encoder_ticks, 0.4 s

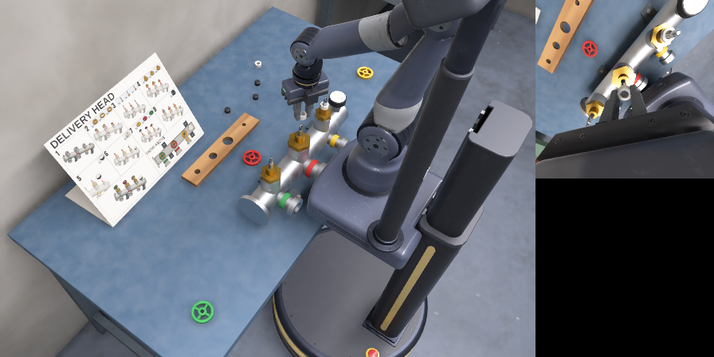R joints -5 -1 125 -1 56 36, 284 16 1060, 0 -1 -100, -51 -86 1, 21. Torso joints 578. Base. Camera -166 812 2026, 33 -48 -81, -81 -59 2
1994,2038,3472,2038,2682,2456,21,578,0,0,2048

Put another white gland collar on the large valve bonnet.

1975,2055,3491,2042,2647,2468,0,578,0,0,2048
